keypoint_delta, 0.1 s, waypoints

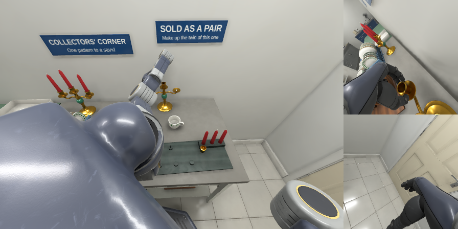R 494 472 -152, 0 100 0, 82 0 57, 96, tips 15 -12 123, 21 106 124, 4 106 125, -13 107 122, -28 104 102. L -143 480 714, 0 100 0, 100 0 -7, 33, tips 15 -23 125, 24 -71 125, 7 -71 125, -10 -40 66, -22 -40 60. Base. Head 55 46. Camera 664, 0 72 69, 100 0 0

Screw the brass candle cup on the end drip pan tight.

R501500500500501500500501500 L501501500489499500510499499t500494500i500505500m500504500r500501499l500500499 B500500500 E497500
